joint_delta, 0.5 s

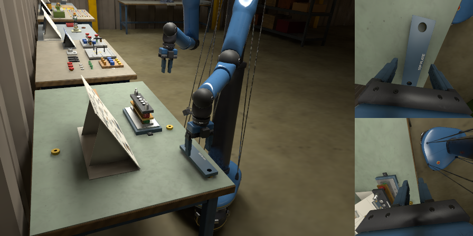R joints -25 -20 138 0 -111 -51, 293 -116 200, 11 5 -99, -97 24 -10, 26. L joints 27 28 56 0 -84 52, 540 449 64, 0 0 -100, -98 20 0, 82. Torso joints 845. Base. Camera 1240 1159 691, -57 -69 -44, -79 61 5

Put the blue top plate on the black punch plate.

R499499499500500501500 L501509451500541494487 B500500500
